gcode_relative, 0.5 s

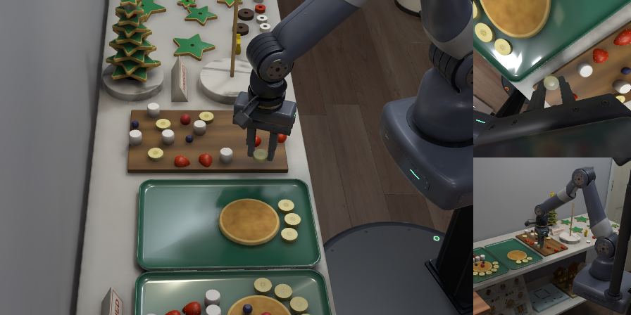R 483 -7 54, 0 0 -100, 81 -59 -1, 29. Base. Camera 987 1022 1081, -30 -68 -68, -93 36 5

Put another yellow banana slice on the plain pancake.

G91 G1 X6.3 Y68.2 Z-5.7 A0.0 B0.1 C17.2 S28.4
